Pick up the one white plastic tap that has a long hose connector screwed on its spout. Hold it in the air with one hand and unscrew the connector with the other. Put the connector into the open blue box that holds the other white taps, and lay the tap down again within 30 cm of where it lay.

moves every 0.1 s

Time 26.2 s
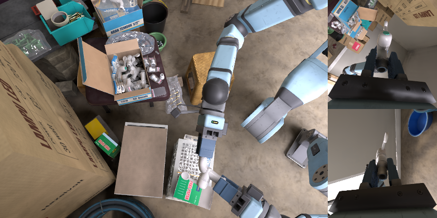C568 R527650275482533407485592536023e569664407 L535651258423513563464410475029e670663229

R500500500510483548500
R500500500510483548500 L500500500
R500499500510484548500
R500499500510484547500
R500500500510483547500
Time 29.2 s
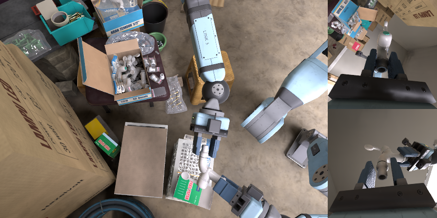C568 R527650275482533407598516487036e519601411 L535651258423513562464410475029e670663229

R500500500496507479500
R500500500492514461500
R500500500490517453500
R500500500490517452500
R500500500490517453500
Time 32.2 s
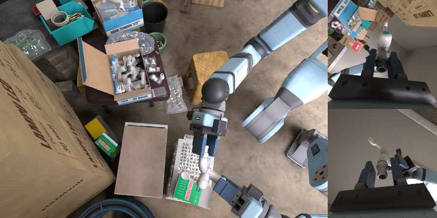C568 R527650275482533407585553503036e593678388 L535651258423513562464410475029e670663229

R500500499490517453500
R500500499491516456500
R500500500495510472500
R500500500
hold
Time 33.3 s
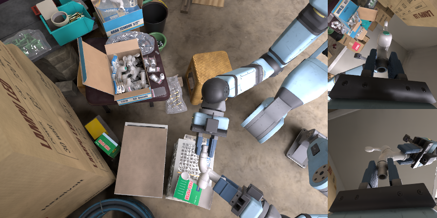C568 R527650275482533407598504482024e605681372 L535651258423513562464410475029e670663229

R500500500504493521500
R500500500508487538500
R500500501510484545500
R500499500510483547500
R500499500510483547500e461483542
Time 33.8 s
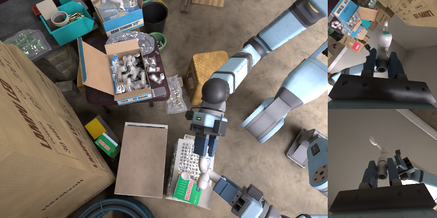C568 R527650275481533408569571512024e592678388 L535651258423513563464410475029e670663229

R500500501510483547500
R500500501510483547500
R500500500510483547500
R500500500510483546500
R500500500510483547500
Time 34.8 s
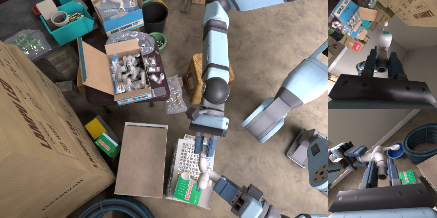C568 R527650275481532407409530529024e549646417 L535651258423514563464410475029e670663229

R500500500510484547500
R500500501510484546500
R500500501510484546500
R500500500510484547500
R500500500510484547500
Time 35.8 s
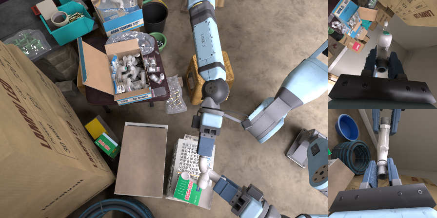C568 R527650276482532407501406467023e528618417 L535651258423514563464410475029e670663229

R500500500510483547500
R500500501510484546500
R500500501510484546500
R500500500510484546500
R500501500510483547500
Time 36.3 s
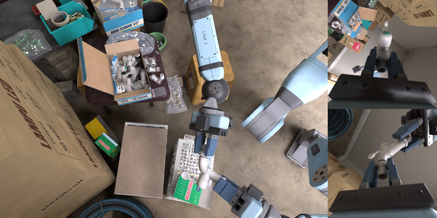C568 R527650276482533407582453467023e523608414 L535651258423514563464410475029e670663229

R500501500510483547500
R500500500510484546500
R500500501510484547500
R500500501509485544500
R500500502506491526500
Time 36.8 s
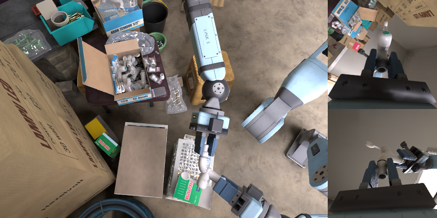C568 R527650276482533407593536494023e519600411 L535651258423514562464410475029e670663229

R501499504502497508500
R502498508
R502497510500500500500
R502497507
hold
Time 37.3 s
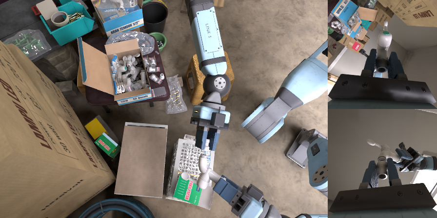C568 R528649280482533407592539496023e520598415 L535651258423513562464410475029e670663229

hold
hold
R500498505498504489500
R500497511496508478500
R498499518497512470500
R494503524498515464500
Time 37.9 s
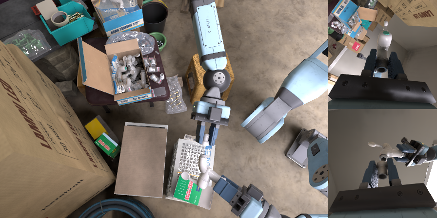C568 R527648284481535408598510484023e522597419 L535651258423513562464410475029e670663229

R489506529500517462500
R485509533503518462500
R484510533504519462500
R484512533504520463500
R483512533504522465500
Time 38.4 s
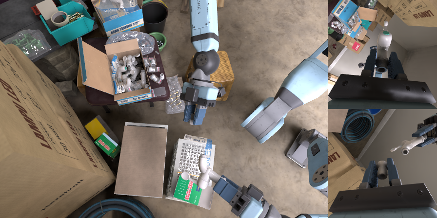C568 R519653302482553417569447451023e528586431 L535651258423513562464410475029e670663229

R483512533504524465500
R484513532505525466500
R483514532505526467500
R483514531505528468500
R483514530506530470500
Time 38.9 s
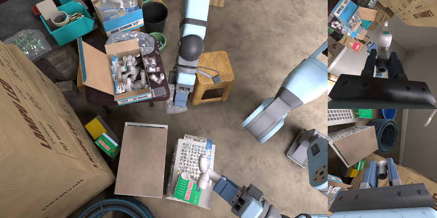C568 R510660320485571432495430428023e533580438 L535651258423513562464410475029e670663229

R482515529506531471500
R483516528506532472500
R483517528507533475500
R482517528507535476500
R481518527507536478500
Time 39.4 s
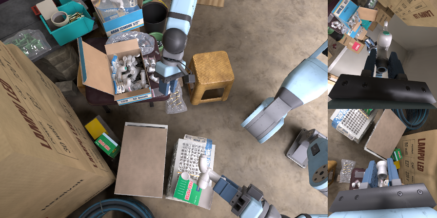C568 R500669336488586450423460450023e534578440 L535651258423513562464410475029e670663229

R482518525508536479500
R482519524508537481500
R481520524508538483500
R481520524508539485500
R481520523509539486500
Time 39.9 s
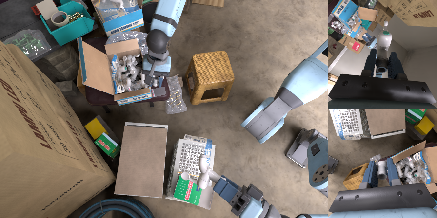C568 R489680349492596472401496514023e532581437 L535651258423513562464410475029e670663229

R482521522510539488500
R481522522510540490500
R481521522510540493500e489508486
R480521523510538494500
R478520525508530496500
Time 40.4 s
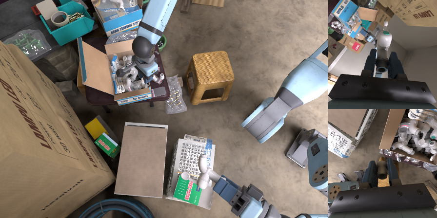C568 R478692361497600494438503579023e527586430 L535651258423513562464410475029e670663229

R479521529506521497500
R482516526503512498500
R487511520
R493506511
R498502504
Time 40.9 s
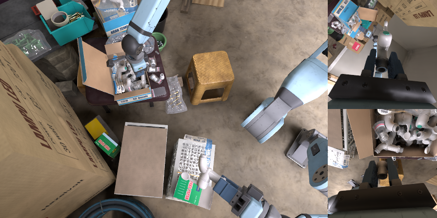C568 R470700373500600500456500590023e526590427 L535651258423513562464410475029e670663229

hold
hold
R495500509
R490500519
R490499521
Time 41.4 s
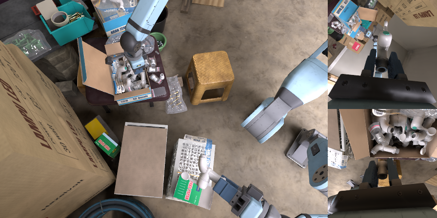C568 R468700378500600500456500590023e526589428 L535651258423513562464410475029e670663229

R492500517
R496500510
R499500504
hold
hold
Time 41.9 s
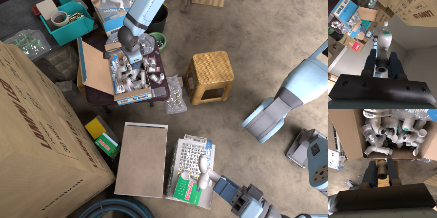C568 R466700382500600500456500590023e527589429 L535651258423513562464410475029e670663229

R499512496500507500500
R498524493500514500500
R497534490500518500500
R497537490500520500500
R498534492500516501500
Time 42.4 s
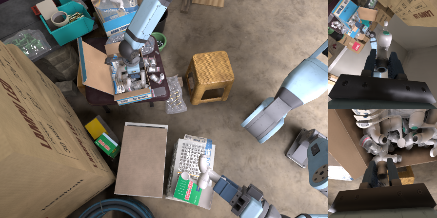C568 R465715378501600500484500599023e523598421 L535651258423513562464410475029e670663229

R499530496500509501500e494517482
R499525498500504500500
R500521499
R501516500
R500511500
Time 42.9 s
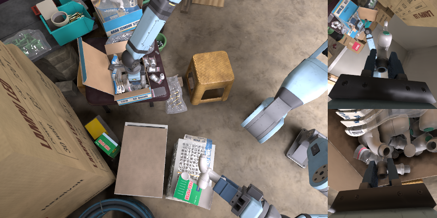C568 R464727377500600500489500599023e521606413 L535651258423513562464410475029e670663229

hold
hold
R500500500
hold
R500500500500500500511
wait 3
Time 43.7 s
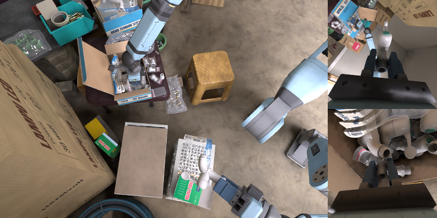C568 R464728377500600500489500599025e521607412 L535651258423513562464410475029e670663229

hold
hold
R500498500
R500489500
R501477499
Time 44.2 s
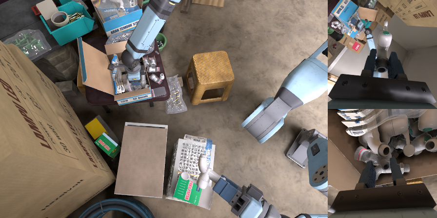C568 R464724377500600500489500599034e521606414 L535651258423513562464410475029e670663229

R502466495500498500500
R504459490499494499500
R510458480498488498500
R515459470497482497500 L500500500499500501500
R518461463496478497500 L500500500496500503500
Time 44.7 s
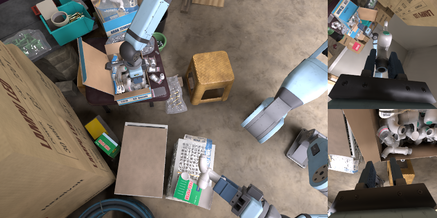C568 R470702367503600497468504595034e523594423 L535651258423513562465409476029e670663229

R520463460496476497500 L500500500492501507500
R522463457496475497500e498489500 L500500500486503512500
R522463457495475497500 L500500500482503515500
R521464457495475497500 L500499500483503513500
R522466457494474497500 L501500500488502510500
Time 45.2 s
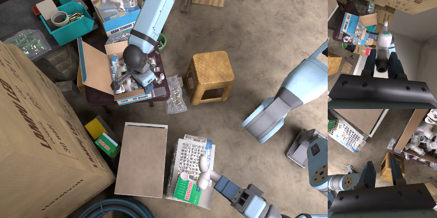C568 R482682343511599491428514568034e523589423 L535651258423514562486401504029e670663229

R522466455493474497500 L500500500494501505500
R522466455493474498500
R522468455493474499500
R523469454492474499500
R523470453491473499500e489500478
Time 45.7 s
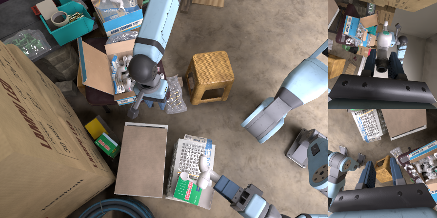C568 R494663318519597485405522522034e519590416 L535651258423514562488401507029e670663229

R523472453491473499500e488500475
R524472452490473500500e488502472
R524474452489473501500
R524475451489473501500
R525476450488473501500
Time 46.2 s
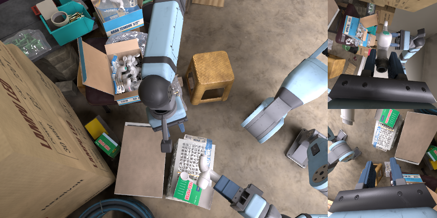C568 R508649291528594479408520467034e513591401 L535651258423514562488401507029e670663229

R525477450487473501500
R525479451487473502500e491502461
R524483453488475502500
R522488457489478502500
R518496469491484502500
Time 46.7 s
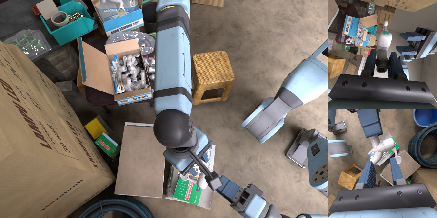C568 R521639266537589474434505425034e509594380 L535651258423514562488401507029e670663229

R512502480495491501500
R506502491
R502501497499499500500
hold
hold
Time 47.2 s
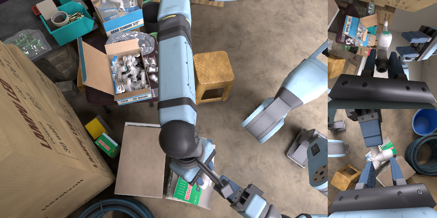C568 R524640262538589473438502421034e509596375 L535651258423514562488401507029e670663229

R500500501500501500540
R500500501500501500540
R500500500500500500540
R500500500500500500536
hold
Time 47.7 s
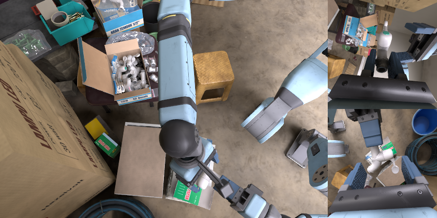C568 R524640263537589472438502422080e509596375 L535651258423514562488401507029e670663229

hold
R500501499
R502505498
R504511497
R506516496
R508518494500501501500
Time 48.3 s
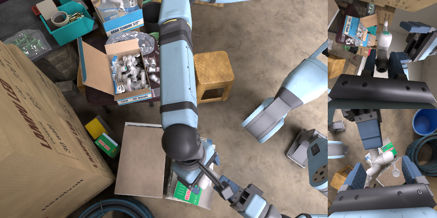C568 R525645261537589473438502422080e509598374 L535651258423514562488401507029e670663229

R508519494
R507518495e501505495
R506514496499501500500e501504496
R504510497e501504497
R502505498e500501498
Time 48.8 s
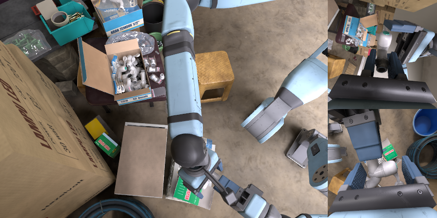C568 R529653259536589471436501423080e510601372 L535651258423514562488401507029e670663229

hold
hold
hold
R500500501500500500472
hold
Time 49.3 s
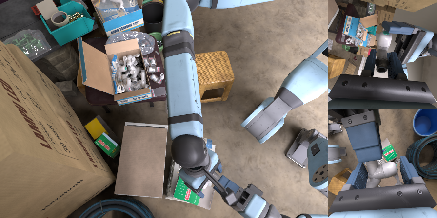C568 R529653259536589471436501423063e510601371 L535651258423514562488401507029e670663229

R500500500
hold
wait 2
L500500500500501500518
hold
hold
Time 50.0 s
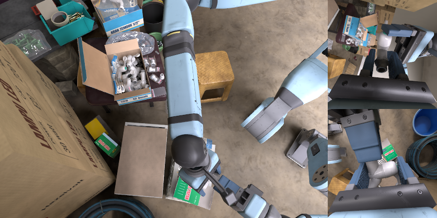C568 R529653259536589471436501423062e510601371 L535651258423514563488401507043e670663229

hold
R494503504501501500500 L507499494
R483510512501503501500 L519497484
R473521518502509501500 L531495475
R467532520504515501500 L539493468
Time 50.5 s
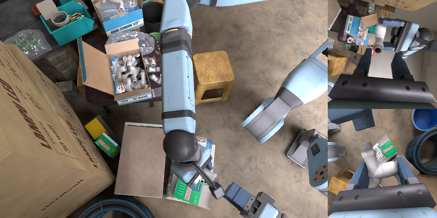C568 R522658263533590471431502427062e510602376 L543650251423514562488401507047e677664225

R466542519505519502500 L537493469500500501500
R466548518506522503500e503508509 L529495476e528500484
R467550517505523502500e503509505 L518497486500500500500e517499489
R468550516504523502500
R469552516503523502500 L501500499
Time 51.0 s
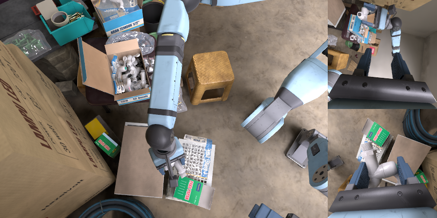C568 R504684273518593469408505461062e512608380 L557647241423513562489401507047e689665218

R470552515503523502500
R470552514502522502500
R471553514501521503500e507519492 L500500500
R472553514500521503500e507520489
R472552514500521502500e509523487
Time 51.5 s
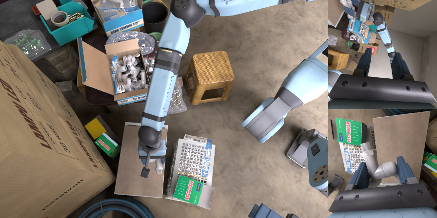C568 R487714281501595468400502502062e516619377 L557647241423513562489401507047e689665218

R473553513499520502500e512527483
R474552512499519502500e514529480
R478547511499516502500e515528478
R485541507499512501500e516526478
R492533503499507501500e515522479
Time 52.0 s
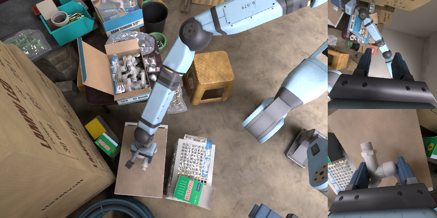C568 R475741287489594468406501533062e524634366 L557647241423513562489401507047e689665218

R497527501
R499520500500501500500
R500514499
R500509499
hold
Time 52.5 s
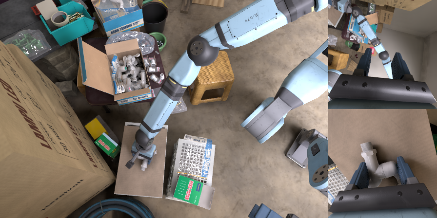C568 R474751288488594468407500536062e530642358 L557647241423513562489401507047e689665218

R500501499
hold
hold
R500501499500500500520
hold
hold
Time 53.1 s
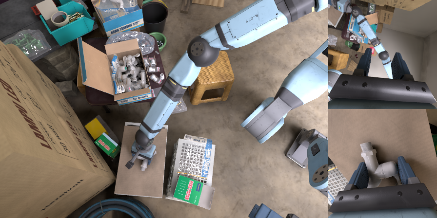C568 R474751288488594468407500536076e530642358 L557647241423513562489401507047e689665218

hold
hold
hold
R501495502
R502486505
R504476508
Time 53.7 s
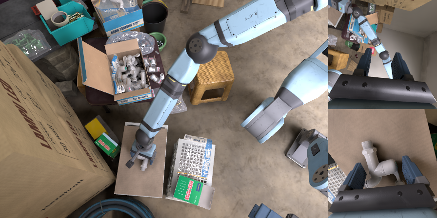C568 R474748288488594468407500536082e528639361 L557647241423513562489401507047e689665218

R509469511
R516466515e481468541
R523464517
R528464518
R530466518
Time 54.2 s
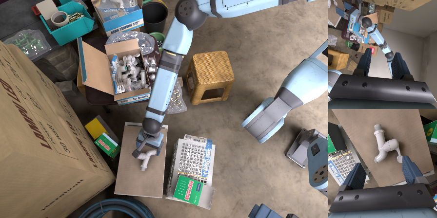C568 R484730297487594468407500536082e519623383 L557647241423513562489401507047e689665218

R527471516
R520479512
R512487507
hold
hold
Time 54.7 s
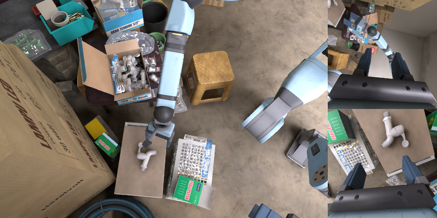C568 R493719302488594468407500536082e518616395 L557647241423513562489401507047e689665218

hold
R500500500
hold
hold
hold
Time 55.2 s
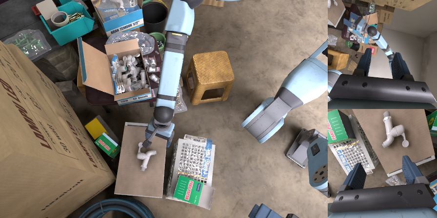C568 R493720302488594468407500536082e518616395 L557647241423513562489401507047e689665218

hold
hold
hold
hold
hold
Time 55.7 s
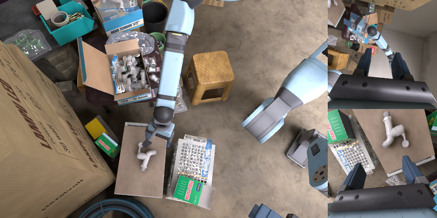C568 R493720302488594468407500536082e518616395 L557647241423513562489401507047e689665218

done
